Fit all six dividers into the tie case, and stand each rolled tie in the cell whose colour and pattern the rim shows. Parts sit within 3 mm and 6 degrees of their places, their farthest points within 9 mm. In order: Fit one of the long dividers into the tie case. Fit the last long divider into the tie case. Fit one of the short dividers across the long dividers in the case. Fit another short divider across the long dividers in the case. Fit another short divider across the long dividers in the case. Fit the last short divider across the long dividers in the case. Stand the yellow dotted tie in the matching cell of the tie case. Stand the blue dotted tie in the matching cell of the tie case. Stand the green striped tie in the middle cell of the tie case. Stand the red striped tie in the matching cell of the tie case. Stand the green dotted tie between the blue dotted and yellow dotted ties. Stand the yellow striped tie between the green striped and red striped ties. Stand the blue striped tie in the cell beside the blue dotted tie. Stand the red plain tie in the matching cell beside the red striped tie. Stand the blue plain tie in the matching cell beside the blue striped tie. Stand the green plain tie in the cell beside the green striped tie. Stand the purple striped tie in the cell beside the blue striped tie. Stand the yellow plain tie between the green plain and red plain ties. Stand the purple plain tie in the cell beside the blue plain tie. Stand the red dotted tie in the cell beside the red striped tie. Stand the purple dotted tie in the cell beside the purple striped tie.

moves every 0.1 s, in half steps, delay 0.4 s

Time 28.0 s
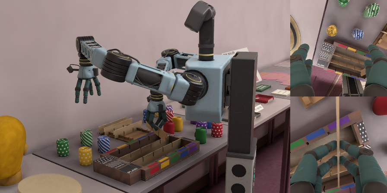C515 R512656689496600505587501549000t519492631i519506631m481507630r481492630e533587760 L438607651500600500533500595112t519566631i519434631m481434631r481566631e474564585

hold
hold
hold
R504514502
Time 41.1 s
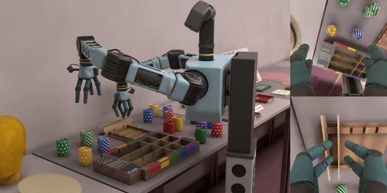C515 R466660751500600500576500435021t519481631i519518631m481518631r481481631e540589765 L438607652500600500533500595112t519566631i519434631m481434631r481566631e474564585

Rt500504500i500495500m500495500r500506500
Rt500504500i500495500m500495500r500506500
Rt500504500i500495500m500495500r500506500
Rt500504500i500495500m500499500r500501499
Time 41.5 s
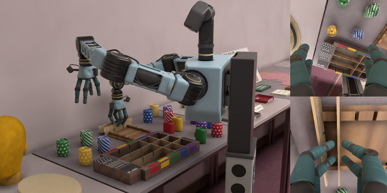C515 R461669745501600500576500435011t519486631i519513631m481513631r481487631e534593761 L438607651500600500533500595112t519566631i519434631m481434631r481566631e474564585

R502496499t500501500i500499500m500498499r500503499
R502474499t500505498i500490496m500489495r500512495
R504446495500498500500t500510495i500482490m500481490r500520490
R514424472500486500500t500514492i500477486m500476486r500525486e508462507 Le499502506
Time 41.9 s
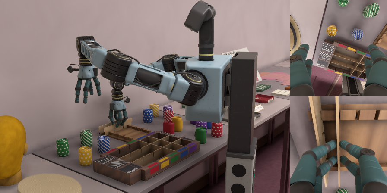C515 R461670745500600500576500435002t519490631i519509632m481509632r481492632e534593761 L438607651500600500533500595112t519566631i519434631m481434631r481566631e474564585

R526418442502472499500m500477487
R542438404502454499500
R553462376503440498500t500512494i500479488
R560482358503432498500
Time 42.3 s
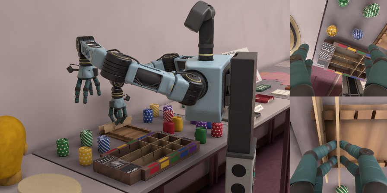C515 R461665745499600500576500436000t519492631i519507631m481508631r481493632e534592761 L438607652500600500533500595112t519566631i519434631m481434631r481566631e474564585

R563494348503428498500
R564498347502426499500
R564500347502426499500
R566500346502426499500e448494449
